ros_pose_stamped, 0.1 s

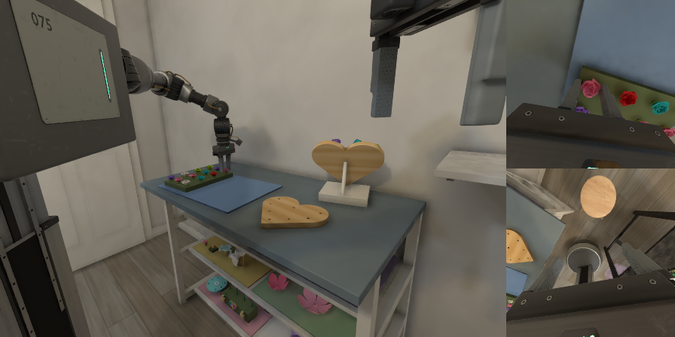R 574 -234 337, 0 0 -100, 0 -100 0, 110. L 311 676 51, 0 0 -100, -62 -78 0, 36. Camera 411 -453 345, 3 97 -26, 100 -4 -5
right_pose: {position: {x: 0.5736, y: -0.2339, z: 0.3366}, orientation: {x: 1.000, y: 0.000, z: 0.000, w: 0.000}}
right_gripper: {position: 0.1100}
left_pose: {position: {x: 0.3108, y: 0.6762, z: 0.0508}, orientation: {x: 0.944, y: -0.330, z: -0.002, w: 0.001}}
left_gripper: {position: 0.0356}

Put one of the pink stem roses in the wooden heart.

right_pose: {position: {x: 0.5738, y: -0.2342, z: 0.3364}, orientation: {x: 1.000, y: -0.001, z: 0.000, w: 0.000}}
left_pose: {position: {x: 0.3109, y: 0.6764, z: 0.0455}, orientation: {x: 0.944, y: -0.330, z: -0.001, w: 0.001}}
left_gripper: {position: 0.0221}
